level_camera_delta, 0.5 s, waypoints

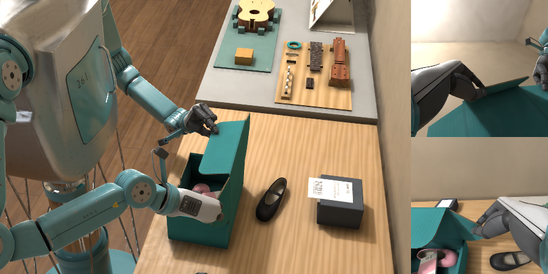R 22 823 784, 33 73 59, 87 1 -49, 0, tips 15 37 125, 17 50 125, 6 44 63. L 23 794 1019, 56 4 -83, -6 100 1, 0, tips 15 -41 124, 17 -54 125, 7 -45 63. Base. Camera 1801, 0 62 78, 100 0 0

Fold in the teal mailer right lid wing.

R475499530500536500500t502514495i501492497m500500500 L500474499506500532501t502490496i502512496m500500500 B500500500
